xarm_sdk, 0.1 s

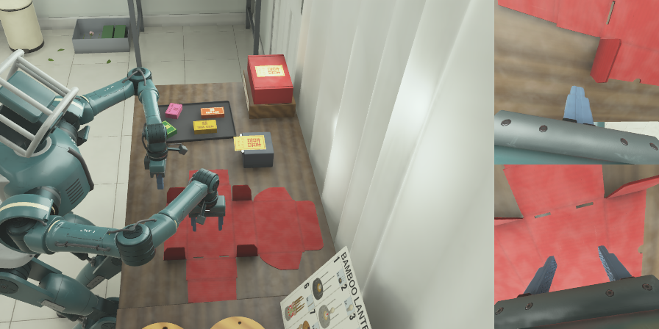R 513 -81 67, -1 -1 -100, -100 -2 1, 70. L 354 111 57, -1 -17 -98, 0 -98 17, 0. Base. Camera 536 -1081 1341, 7 71 -71, 100 -6 3
right.set_servo_cartesian([513.1, -81.0, 66.6, 179.6, -0.6, -88.6])
right.set_gripper_position(543)
left.set_servo_cartesian([353.7, 111.0, 57.1, 170.1, 0.3, -0.2])
left.set_gripper_position(0)
base.move(0.0, 0.0, 0.0)

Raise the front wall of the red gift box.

right.set_servo_cartesian([514.3, -81.1, 34.8, 179.6, -0.4, -89.6])
left.set_servo_cartesian([354.2, 111.0, 44.9, 170.0, 0.3, -0.2])
base.move(-0.2, -0.1, 0.0)
